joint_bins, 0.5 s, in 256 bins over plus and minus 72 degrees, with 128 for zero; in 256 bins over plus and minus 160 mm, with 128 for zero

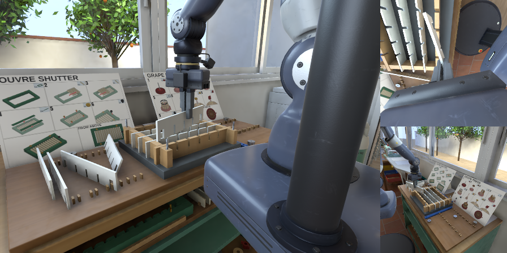R joints -24 20 116 0 45 78, 343 126 178, 0 0 -100, -82 -57 0, 4. Torso joints 513. Base. Camera -182 360 317, 87 -40 -29, -42 -91 2

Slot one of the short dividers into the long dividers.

134 144 103 127 137 52 0 128 128 128 128
